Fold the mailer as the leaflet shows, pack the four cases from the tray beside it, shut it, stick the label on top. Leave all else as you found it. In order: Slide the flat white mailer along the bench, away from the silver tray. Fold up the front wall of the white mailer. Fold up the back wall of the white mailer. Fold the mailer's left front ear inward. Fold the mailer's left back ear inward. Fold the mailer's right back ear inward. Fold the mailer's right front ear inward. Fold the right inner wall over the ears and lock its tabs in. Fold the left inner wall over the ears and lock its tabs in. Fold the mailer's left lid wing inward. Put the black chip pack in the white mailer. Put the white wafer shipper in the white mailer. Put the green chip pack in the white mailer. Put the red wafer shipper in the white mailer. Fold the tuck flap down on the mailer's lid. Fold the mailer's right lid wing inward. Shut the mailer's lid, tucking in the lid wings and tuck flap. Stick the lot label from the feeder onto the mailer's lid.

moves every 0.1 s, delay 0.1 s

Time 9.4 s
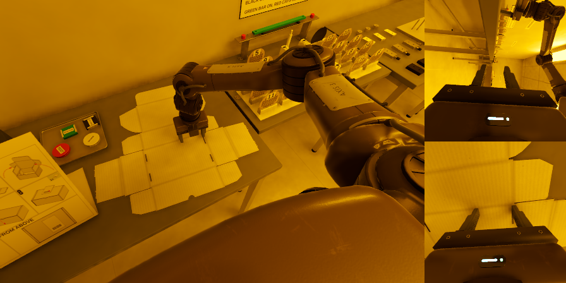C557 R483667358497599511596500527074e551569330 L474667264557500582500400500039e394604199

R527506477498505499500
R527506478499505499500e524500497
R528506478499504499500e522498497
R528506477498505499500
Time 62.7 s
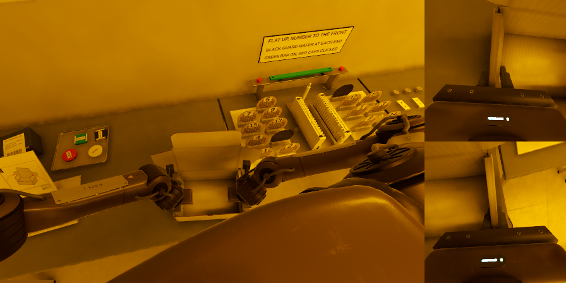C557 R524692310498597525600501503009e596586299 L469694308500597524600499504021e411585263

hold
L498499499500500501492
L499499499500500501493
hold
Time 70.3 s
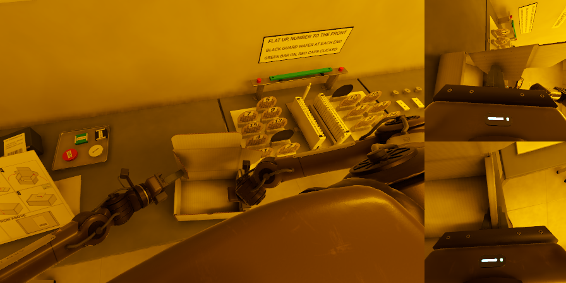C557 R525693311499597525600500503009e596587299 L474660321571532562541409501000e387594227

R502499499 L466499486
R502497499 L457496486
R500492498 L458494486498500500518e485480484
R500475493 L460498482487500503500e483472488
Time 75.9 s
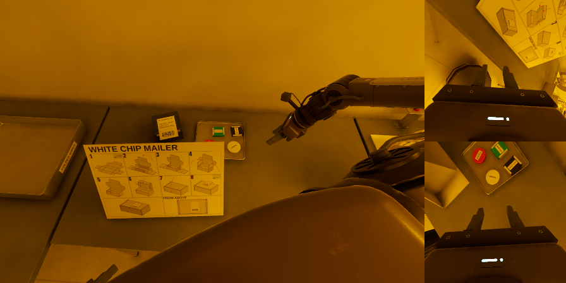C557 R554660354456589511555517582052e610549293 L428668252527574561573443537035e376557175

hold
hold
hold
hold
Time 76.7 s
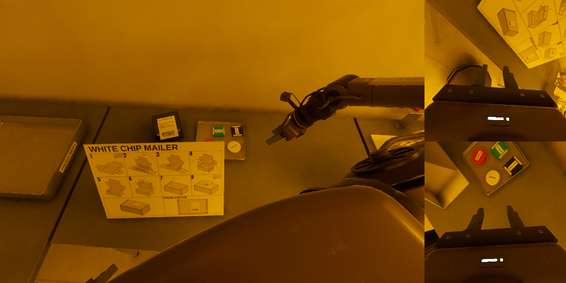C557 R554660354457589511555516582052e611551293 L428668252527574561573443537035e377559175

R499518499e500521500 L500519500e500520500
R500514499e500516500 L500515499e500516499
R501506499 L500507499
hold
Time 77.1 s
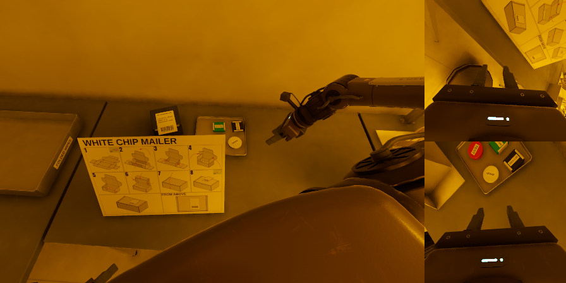C557 R554660354457589511555516582052e611549293 L428668252527574561573443537035e377557175

hold
hold
hold
R492505510501494504503
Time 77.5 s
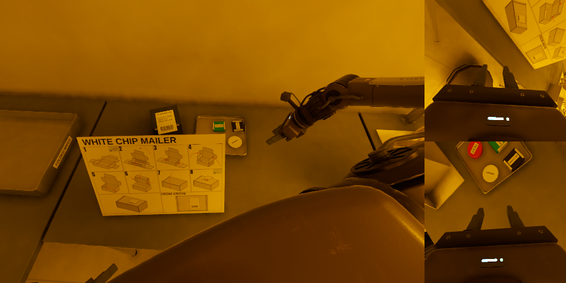C557 R554660354457589511555516582052e611549293 L428668252527574561573443537035e377557175

R485512523502487507508
R480516535503482507500
R476518542505480505513
R472515543507478502500
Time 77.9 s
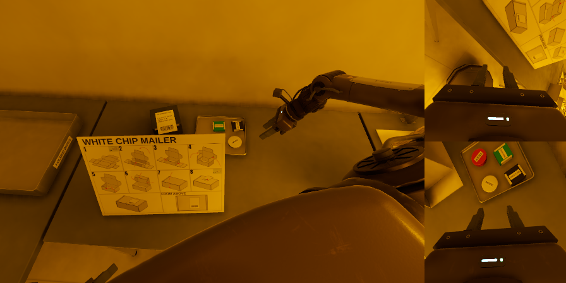C557 R546667369446584503532516593065e601570303 L428668252527574561573443537035e376557175

R473511542509476498500
R477507537510479497500e443509538
R483505531510485499500e452499529
R492501520508492500500
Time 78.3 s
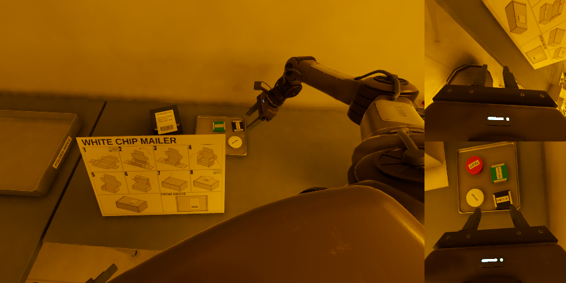C557 R536671385447585498502503600065e579576319 L428668252527574561573443537035e377557174

R499499507504497500503 L501499498
hold
hold
hold
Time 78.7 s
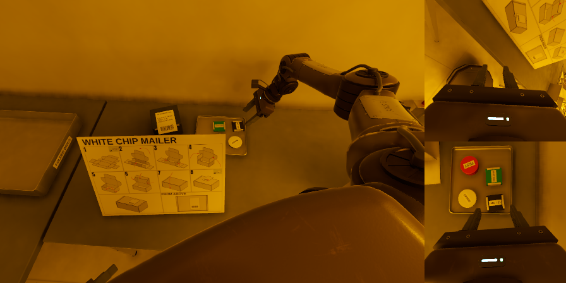C557 R536671388447585500499500600068e576576320 L428668252527574561573443537035e377557175

hold
hold
hold
R500499498
hold
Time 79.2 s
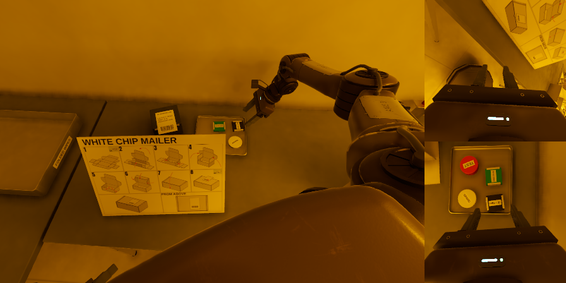C557 R536671388447585500499500600068e576576320 L428668252527574561573443537035e377557175

hold
hold
R500498498
hold
R500498498
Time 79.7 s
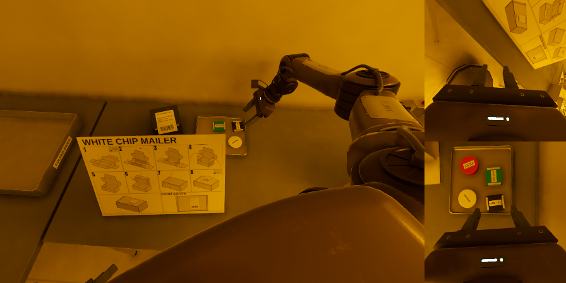C557 R536671387447585500499500600068e577576320 L428668252527574561573443537035e377557175

R500498498
hold
hold
R494512497500498500500
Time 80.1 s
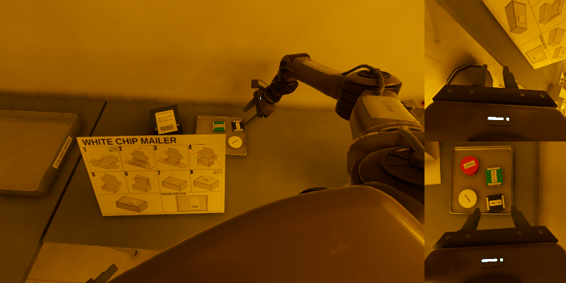C557 R536671387447585500499500600068e577576320 L428668252527574561573443537035e377557175

R489525496500496500500e473508508
R486527496e472509507
R488521497500499500500e475510504
R490516497e480509502
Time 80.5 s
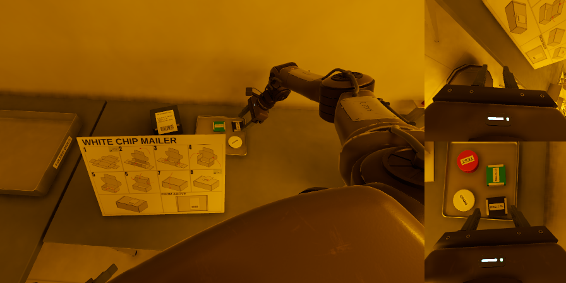C557 R531682386447585497495500600068e566580322 L428668252527574561573443537035e377557175

R494511498e486507502
R497505498
hold
hold
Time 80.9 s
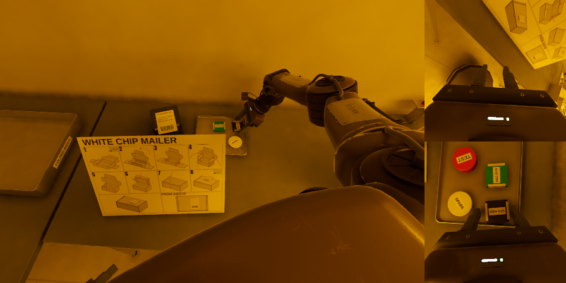C557 R529685386447585497495500600068e563582323 L428668252527574561573443537035e377557175

R500499498500500500496
hold
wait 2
R501499498500500500496
hold
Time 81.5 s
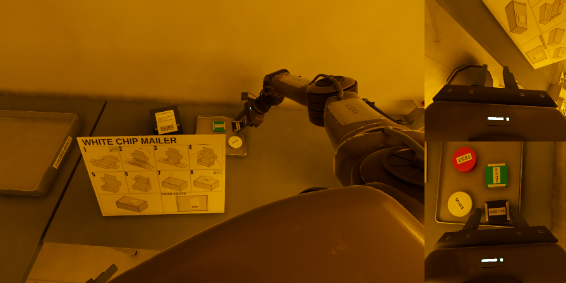C557 R528685386447585497495500600060e563582323 L428668252527574561573443537035e377557175

R500498499500500500496
hold
R500499498501500500496
R500499498
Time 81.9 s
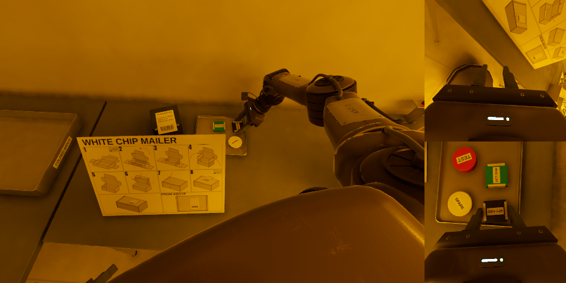C557 R529685386447585497495500600053e564582323 L428668252527574561573443537035e377557175

R501499498500500500496
hold
hold
hold
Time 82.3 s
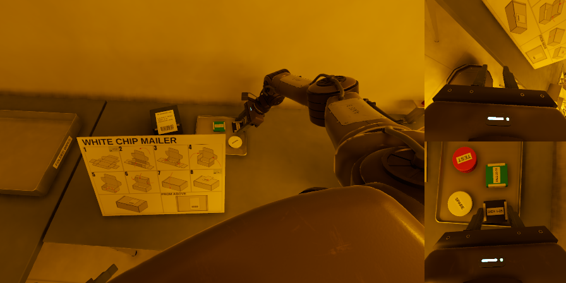C557 R529685386447585497495500600053e564582323 L428668252527574561573443537035e377557175

R500483498
R501469494499501500500e535477499
R507471480498504501500
R510480465497506502500
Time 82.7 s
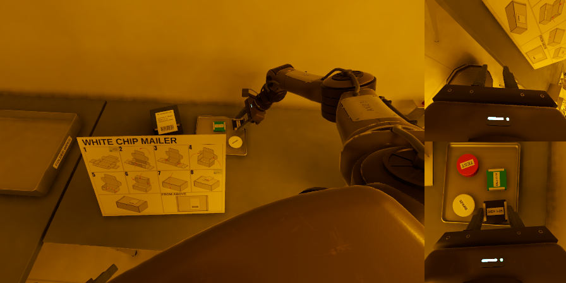C557 R529677384447585497497501600053e579574320 L428668252527574561573443537035e377557174

R513485456496509502500
R515491448496513502500
R517495443497517502500
R518495440498521502500
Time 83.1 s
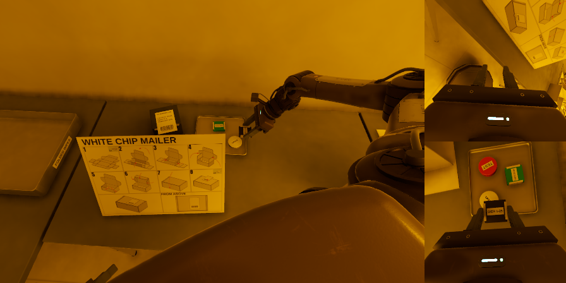C557 R535672364446584503514506599053e601566304 L428668252527574561573443537035e377557175

R519495439499524502500
R520495439500527501500
R521495440501529500500
R523493442502531499500
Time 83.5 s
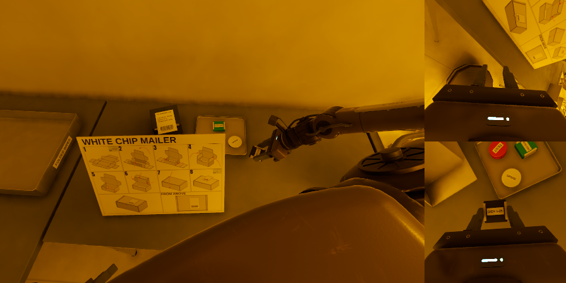C557 R544670338450583523551507586053e612549291 L428668252527574561573443537035e377557175

R525490443502533499500
R528488444502534498500
R532486445501534497500
R536485447501533498500
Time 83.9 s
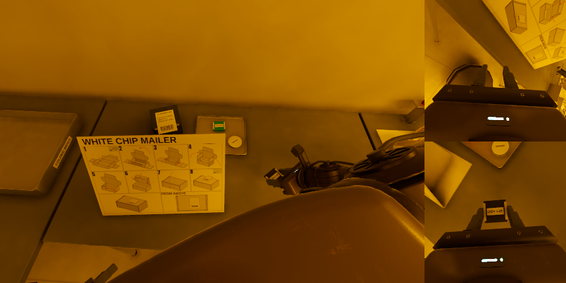C557 R556666312470584545587504550053e613541288 L428668252527574561573443537035e377557175

R542485451501531498500
R548485454500528498500
R553487459500524498500
R557491466500520499500
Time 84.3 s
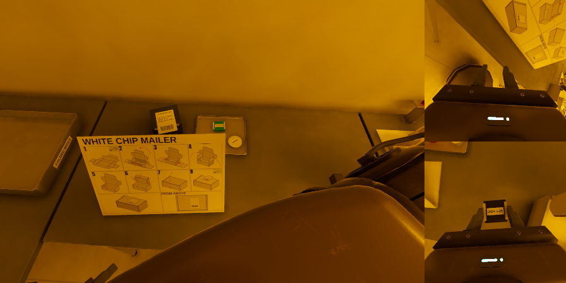C557 R575659291496585552600501505053e613545289 L428668253527574561573443537035e377557175

R561496474500517499500
R564500484500513499500
R563506494500510500500e500489498
R556515504500506500500
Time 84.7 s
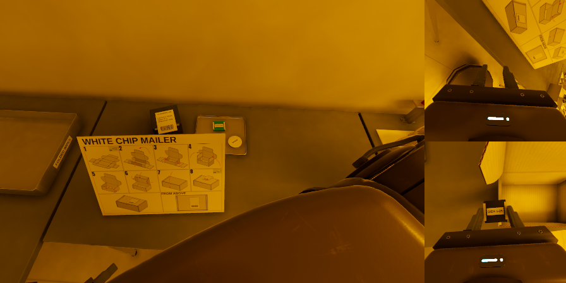C557 R602657280510585552598500481053e613543289 L428668253527574561573443537035e377557176

R544527513500504499500
R525541523
R511547529
R505542526500500500500
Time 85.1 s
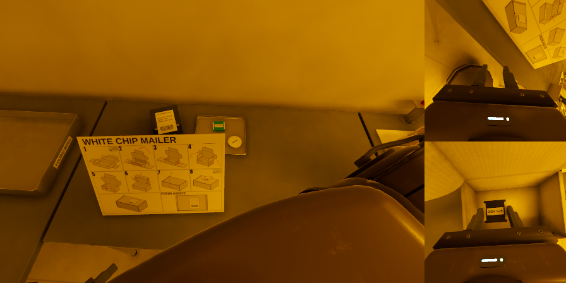C557 R619672288513585551597500476053e613550289 L428668253527574561573443537035e376557176

R503531519
R502520511
R500511506
hold
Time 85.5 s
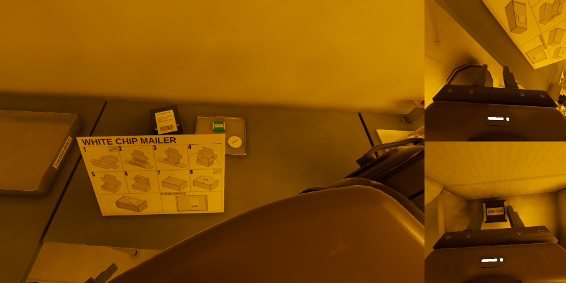C557 R620684295512585551597500476053e612557290 L428668252527574561573443537035e376557175

hold
hold
R500499499500500500510
R500500499500500500509
hold
